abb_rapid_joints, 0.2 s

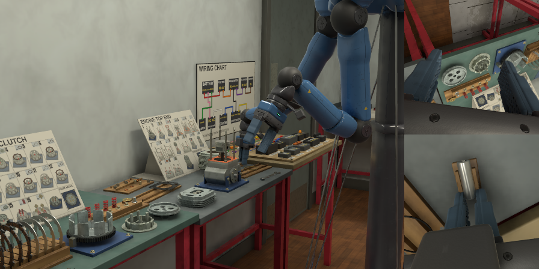R joints 47 25 51 8 -76 -90, 433 -554 801, 10 9 -99, 66 -76 0, 13. L joints 31 -14 143 0 -98 -71, 363 388 1067, 44 27 -85, 52 70 49, 70. Torso joints 783. Base. Camera 350 1913 1349, 11 -98 -17, -99 -11 0
T_ROB_R: MoveAbsJ [47.3,25.2,51.1,7.9,-76.3,-90.1], vmax, fine, tool0;
T_ROB_R: g_MoveTo 13.0;
T_ROB_L: MoveAbsJ [31.3,-14.5,143.5,-0.2,-97.7,-71.2], vmax, fine, tool0;
T_ROB_L: g_MoveTo 70.3;
Set_torso [782.8];
Set_base [0.0,0.0,0.0];

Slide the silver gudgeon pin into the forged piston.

T_ROB_R: MoveAbsJ [47.3,24.7,52.9,7.8,-77.6,-89.9], vmax, fine, tool0;
T_ROB_R: g_MoveTo 0.0;
